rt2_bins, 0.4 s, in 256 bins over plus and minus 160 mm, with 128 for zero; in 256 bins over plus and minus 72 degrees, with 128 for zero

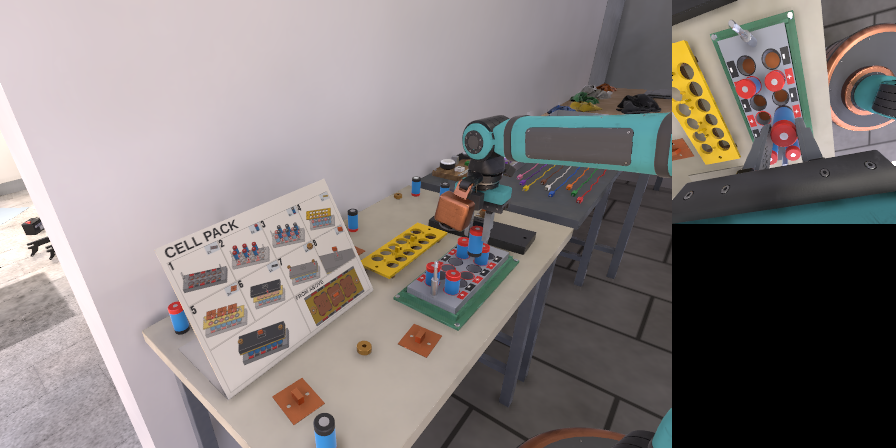R 458 -214 148, 0 -1 -100, -98 18 0, 31. Base. Camera 284 624 605, 50 -73 -46, -84 -54 -5

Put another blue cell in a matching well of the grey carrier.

0 130 133 114 128 128 128 255 128 128 128
